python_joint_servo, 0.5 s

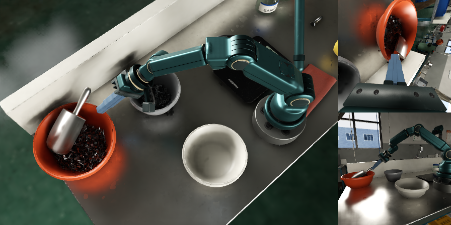R joints -3 42 73 42 22 37, 507 51 121, 71 28 -65, 60 26 76, 0. Camera 263 419 936, 7 -41 -91, -100 -9 -3
arm.servo_j([-0.045, 0.731, 1.283, 0.727, 0.385, 0.641])
arm.gripper.move(0.000)

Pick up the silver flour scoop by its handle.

arm.servo_j([0.061, 0.781, 1.160, 0.841, 0.516, 0.496])
arm.gripper.move(0.040)
